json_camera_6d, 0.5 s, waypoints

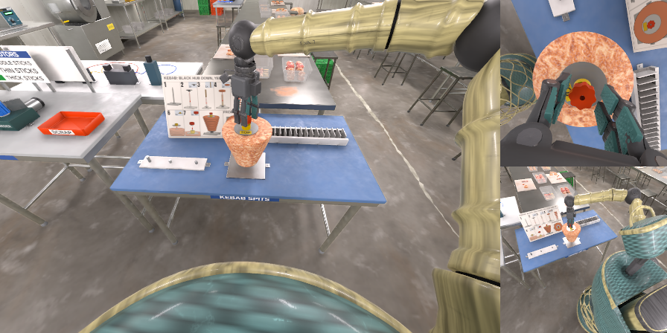R -14 -178 669, 0 69 73, 59 -59 56, 50. Base. Head 6 47. Camera 1316, 0 -68 -73
{"arm": {"position": [-0.014, -0.178, 0.669], "rotation": [-0.809, -0.428, 0.404, 0.588, -0.588, 0.556], "gripper": 0.050}, "base": [0.000, 0.000, 0.000], "head": [0.108, 0.817]}

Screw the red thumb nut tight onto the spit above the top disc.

{"arm": {"position": [-0.015, -0.178, 0.669], "rotation": [-0.910, 0.301, -0.284, -0.414, -0.661, 0.625], "gripper": 0.050}, "base": [0.000, 0.000, 0.000], "head": [0.109, 0.817]}
